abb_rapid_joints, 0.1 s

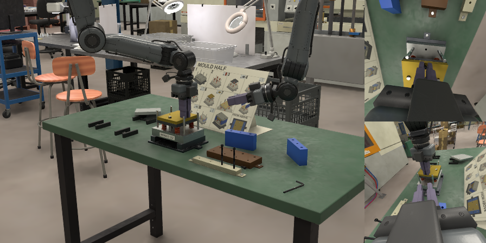R joints -34 63 -50 82 2 61 6, 65 -300 190, 31 91 -26, 95 -33 0, 13. L joints 10 -3 -79 76 -45 -77 -15, 130 -130 124, 0 0 -100, -67 74 0, 9. Torso joints 766. Base. Camera -1625 -114 622, 96 0 -29, -1 -100 -2
T_ROB_R: MoveAbsJ [-33.5,63.2,-49.9,81.8,2.3,60.8,5.7], vmax, fine, tool0;
T_ROB_R: g_MoveTo 13.1;
T_ROB_L: MoveAbsJ [10.0,-2.6,-78.7,75.9,-44.8,-76.6,-15.2], vmax, fine, tool0;
T_ROB_L: g_MoveTo 8.5;
Set_torso [765.9];
Set_base [0.0,0.0,0.0];

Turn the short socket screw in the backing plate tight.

T_ROB_L: g_MoveTo 23.5;
